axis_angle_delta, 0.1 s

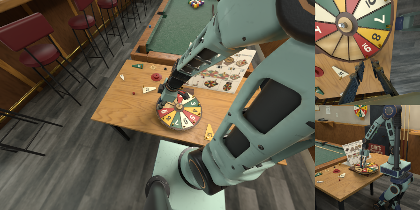R 304 214 126, -1 28 -96, -99 -13 -3, 26. Base. Camera -14 151 660, 50 12 -86, 24 -97 0

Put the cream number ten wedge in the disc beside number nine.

position: 0.0 0.0 2.4; rotation: 0.19 0.98 0.02 0.1
